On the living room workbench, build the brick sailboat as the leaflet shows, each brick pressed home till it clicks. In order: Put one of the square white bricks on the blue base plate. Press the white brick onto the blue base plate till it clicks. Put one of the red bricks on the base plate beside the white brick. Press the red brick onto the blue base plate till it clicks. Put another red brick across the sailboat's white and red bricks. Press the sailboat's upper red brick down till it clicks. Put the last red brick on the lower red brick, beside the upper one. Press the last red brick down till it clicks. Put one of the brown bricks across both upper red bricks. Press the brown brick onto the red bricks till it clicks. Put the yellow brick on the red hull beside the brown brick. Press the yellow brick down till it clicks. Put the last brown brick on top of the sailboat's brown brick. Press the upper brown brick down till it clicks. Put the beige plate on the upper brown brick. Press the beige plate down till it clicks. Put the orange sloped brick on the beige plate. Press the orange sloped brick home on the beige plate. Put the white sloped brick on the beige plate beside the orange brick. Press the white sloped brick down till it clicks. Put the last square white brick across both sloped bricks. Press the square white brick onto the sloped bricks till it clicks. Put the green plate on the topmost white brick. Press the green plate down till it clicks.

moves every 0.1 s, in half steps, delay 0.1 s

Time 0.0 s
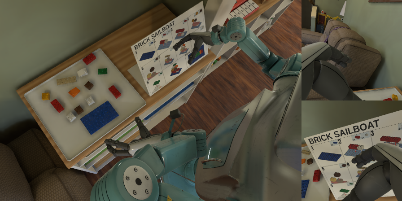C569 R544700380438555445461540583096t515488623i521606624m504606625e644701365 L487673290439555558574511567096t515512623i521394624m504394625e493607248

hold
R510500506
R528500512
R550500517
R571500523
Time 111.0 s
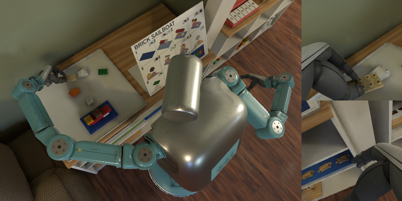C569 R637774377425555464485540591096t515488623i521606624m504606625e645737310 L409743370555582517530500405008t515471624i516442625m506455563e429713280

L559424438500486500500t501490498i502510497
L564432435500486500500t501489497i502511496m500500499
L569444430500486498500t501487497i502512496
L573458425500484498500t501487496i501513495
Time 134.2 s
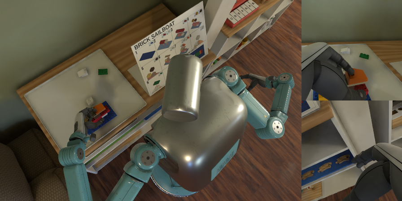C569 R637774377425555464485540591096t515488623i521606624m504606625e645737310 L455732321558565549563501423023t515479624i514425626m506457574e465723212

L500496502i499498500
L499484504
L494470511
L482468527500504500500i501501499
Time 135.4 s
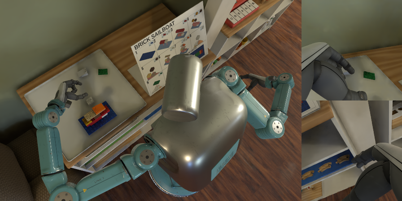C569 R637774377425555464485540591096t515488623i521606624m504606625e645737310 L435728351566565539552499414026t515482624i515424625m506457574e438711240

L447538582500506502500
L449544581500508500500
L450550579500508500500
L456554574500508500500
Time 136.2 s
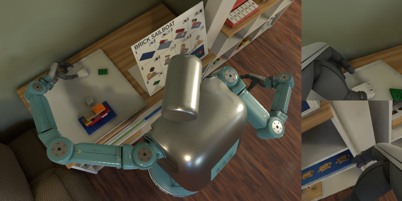C569 R637774377425555464485540591096t515488623i521606624m504606625e645737310 L418746381570564531541500409026t515482624i515424625m506457574e429716280

L499514508
hold
hold
hold
L509510505
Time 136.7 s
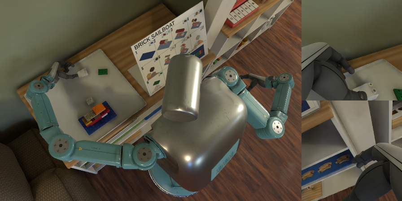C569 R637774377425555464485540591096t515488623i521606624m504606625e645737310 L417749383570564531541500409026t515482624i515424625m506457574e429718284

L520520509
L530532511
L532538511
L524538510
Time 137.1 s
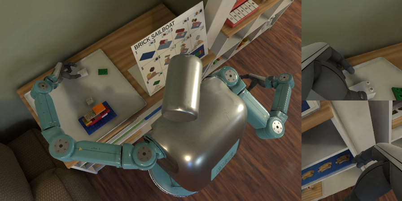C569 R637774377425555464485540591096t515488623i521606624m504606625e645737310 L421753384570564531541500409026t515482624i515424625m506457574e429720283

L513530506
L507518503
L502506500498500500500
hold
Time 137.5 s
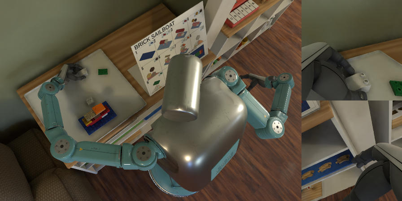C569 R637774377425555464485540591096t515488623i521606624m504606625e645737310 L425759386570564531541500409026t515482624i515424625m506457574e430723283

hold
hold
Lt500495500i500504500
hold
Li500504500
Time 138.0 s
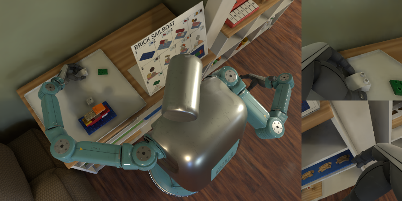C569 R637774377425555464485540591096t515488623i521606624m504606625e645737310 L425759386570565531541499409025t515481624i515425625m506457574e430723283

Lt500496500i500504500
Li500504500
Lt500496500i500504500
Lt500496500i500504500
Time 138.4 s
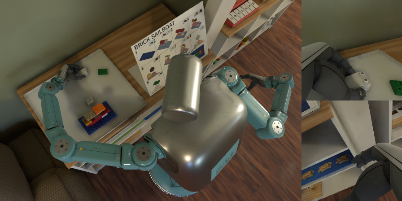C569 R637774377425555464485540591096t515488623i521606624m504606625e645737310 L425759386570565531541499409017t515476624i515430625m506457574e430723283

Lt500498499i500503499
Lt501491498i501509498m500500498
Lt502484496i502516496m500500497
Lt502483495i502517495m500500497
Lt501482495i502517495m500500497
Li502517495m500500497
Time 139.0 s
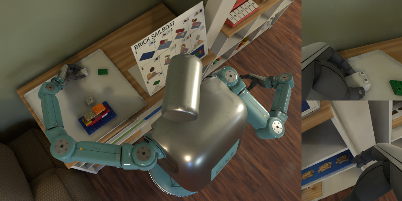C569 R637774377425555464485540591096t515488623i521606624m504606625e645737310 L425759386570565531541499409014t515473624i515432625m506457571e430723283

Lm500500497
Lm500500497
L500498500
L500482500m500500497
L500462498
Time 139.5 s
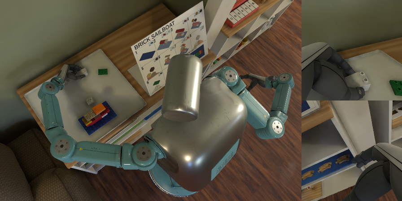C569 R637774377425555464485540591096t515488623i521606624m504606625e645737310 L425759386570565531541499409014t515473624i515433625m506457567e430723283

L504440485500498500500
L511428468500494500500m500499498e496458452
L516418449502492500500e500452427
L520414436502490500500
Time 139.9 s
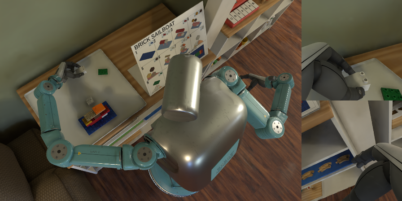C569 R637774377425555464485540591096t515488623i521606624m504606625e645737310 L426746381569565533543500410014t515473624i515433625m506456564e429717278

L522418425500490498500
L525424419500492498500
L526432411500492500500
L529442406500492500500
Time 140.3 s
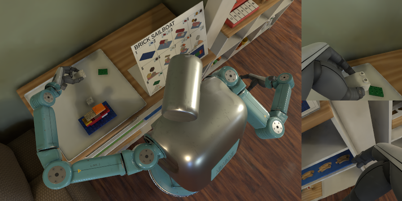C569 R637774377425555464485540591096t515488623i521606624m504606625e645737310 L431729365566564538550500413014t515473624i515433625m506456563e431709259

L530456400500492498500
L531470395500492498500
L533490391500492500500
L533508393498490500500
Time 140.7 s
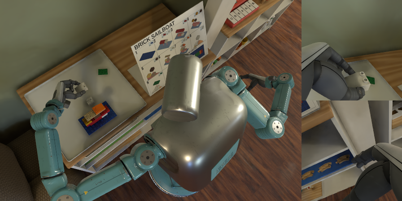C569 R637774377425555464485540591096t515488623i521606624m504606625e645737310 L437721344563564543556500417014t515473624i515433625m506456563e439710239

L530528402498490500500
Re500500500 L524544415500490500500e575544425
L516550441500492498500e560538447
L511546468e536522470
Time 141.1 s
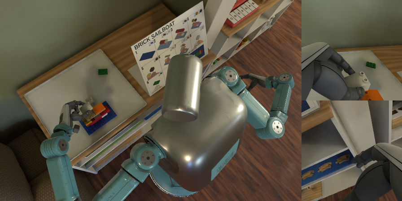C569 R637774377425555464485540591096t515488623i521606624m504606625e645737310 L443727325559564548563501422014t515473624i515433625m506456563e454718220

L504540487e520508485
L501530496e509504492
L500518498e502502498
Le500502500
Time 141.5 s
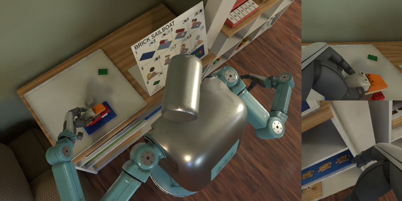C569 R637774377425555464485540591096t515488623i521606624m504606625e645737310 L444735322560564548563500423014t515473624i515433625m506456563e460722215

hold
hold
hold
L501500504498500500500
L501502508
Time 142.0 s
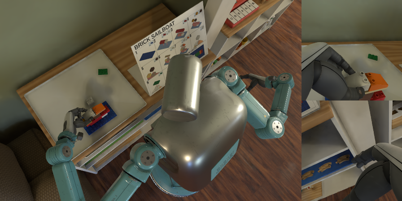C569 R637774377425555464485540591096t515488623i521606624m504606625e645737310 L444735322559564548563500422014t515473624i515433625m506456563e460722215

L503504506
hold
L500502500
L500504500
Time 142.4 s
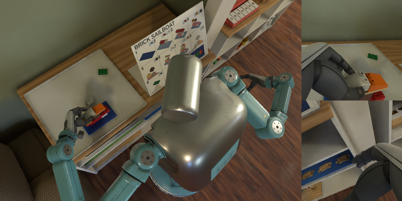C569 R637774377425555464485540591096t515488623i521606624m504606625e645737310 L444735323559565548563499422014t515473624i515433625m506456563e459721216

L500506500
L500506500
hold
hold
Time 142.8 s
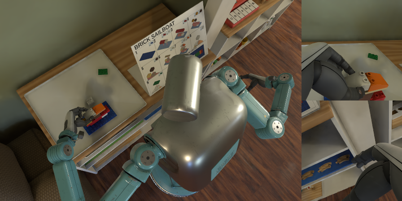C569 R637774377425555464485540591096t515488623i521606624m504606625e645737310 L444736323559565548563499423014t515473624i515433625m506456563e459721216

L502504500
L502502500
L502504500498502500500
hold
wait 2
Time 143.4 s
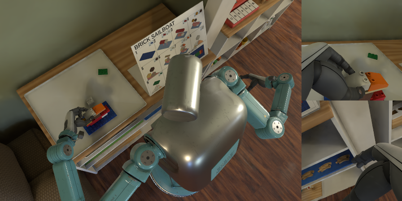C569 R637774377425555464485540591096t515488623i521606624m504606625e645737310 L444736323559565547563499422014t515473624i515433625m506456563e459721216

L504502497500502500500
L504504497
L502504500
hold
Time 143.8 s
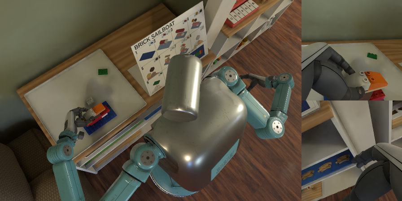C569 R637774377425555464485540591096t515488623i521606624m504606625e645737310 L444736323560565547562500422014t515473624i515432625m506456563e459722216

Lt500483495i503518495m500499499
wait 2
L502502500t500491498i501509498
Lt500501500i499500500m500501501
L502500500i500499500
Lt500502500i500499500
L500490500t500502500i500499500
L502480500t500503500i500498500
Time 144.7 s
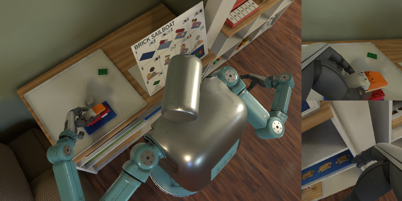C569 R637774377425555464485540591096t515488623i521606624m504606625e645737310 L445736322560565547562499422017t515475624i515430625m506456563e459721216

L505474495t500503500i500497500
L508474488
L513482482t500502500i500499500m500500503
L517492479t500502500m500500506
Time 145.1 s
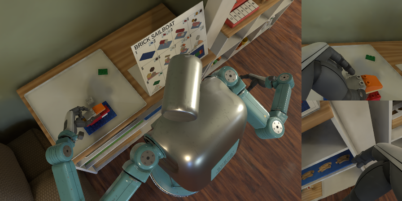C569 R637774377425555464485540591096t515488623i521606624m504606625e645737310 L446731321560565547562500422022t515478624i515427625m506456563e460721216

L515504483m500501507
L509512490m500501507
L504522497
L502526502
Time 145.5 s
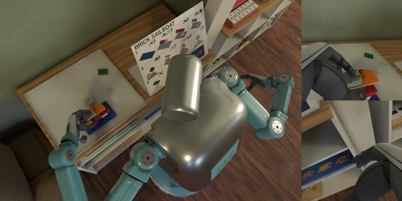C569 R637774377425555464485540591096t515488623i521606624m504606625e645737310 L448732318560565547562500422023t515480624i515427625m506457572e463723213

L504528501i499499500m500499502
L504530501
L507528503
L507524503493504497500i497497501
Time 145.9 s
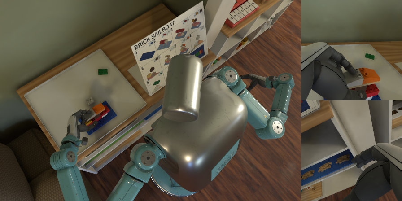C569 R637774377425555464485540591096t515488623i521606624m504606625e645737310 L448734318558564550563503422022t515480624i517429625m506456574e465723212

L507516503i497496501
L506508501e489504506
L506506501i496495501
Li496496501
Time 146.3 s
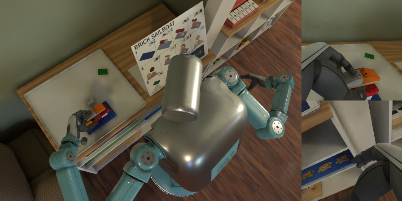C569 R637774377425555464485540591096t515488623i521606624m504606625e645737310 L448733318559564548562502422023t515480624i516428625m506456574e465724212

Li496496501
Li497496501
hold
L505506503t500502500i498495500
L505496503
